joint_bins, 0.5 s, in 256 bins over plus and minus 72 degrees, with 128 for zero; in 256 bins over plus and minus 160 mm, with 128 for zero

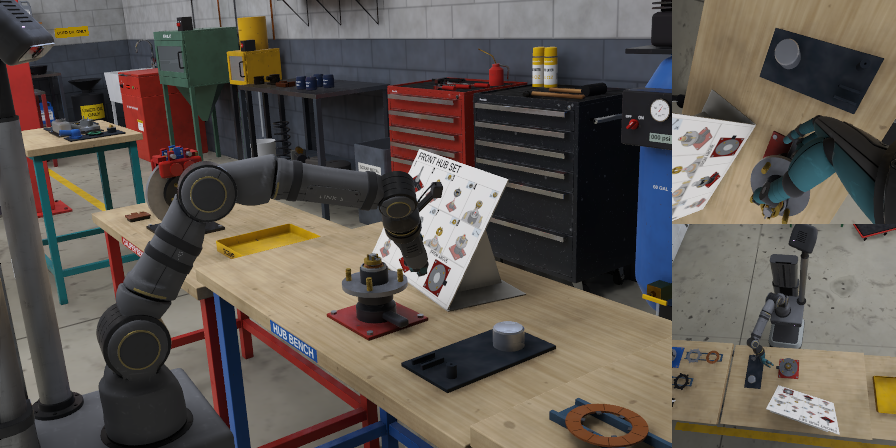R joints 4 26 -12 79 42 64 80, 603 15 172, 44 84 -31, 7 -38 -92, 47, tips 13 -1 105, 13 80 105, 6 37 62. Torso joints 449. Base. Camera -144 -1150 639, 43 86 -28, 88 -47 -7

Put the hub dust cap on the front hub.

118 130 118 127 102 110 130 149 128 128 128 128 128 128 128 128 128 128 128 128 128
